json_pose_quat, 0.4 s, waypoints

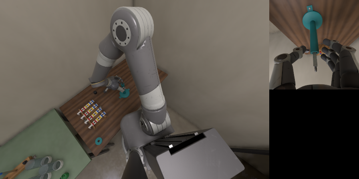R 462 85 183, 23 -53 -82, 96 28 9, 52, tips 0 -39 176, 30 37 178, 0 37 178, -30 37 178. Base. Camera 4 132 868, 47 -18 -86, -36 -93 0
{"arm": {"position": [0.462, 0.085, 0.183], "rotation": [0.264, 0.582, 0.756, -0.146], "gripper": 0.052, "thumb": [0.000, -0.039, 0.176], "index": [0.030, 0.037, 0.178], "middle": [0.000, 0.037, 0.178], "ring": [-0.030, 0.037, 0.178]}, "base": [0.000, 0.000, 0.000]}

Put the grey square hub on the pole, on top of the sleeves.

{"arm": {"position": [0.460, 0.077, 0.217], "rotation": [0.230, 0.649, 0.710, -0.151], "gripper": 0.074, "thumb": [0.000, -0.050, 0.175], "index": [0.030, 0.048, 0.178], "middle": [0.000, 0.048, 0.178], "ring": [-0.030, 0.048, 0.178]}}
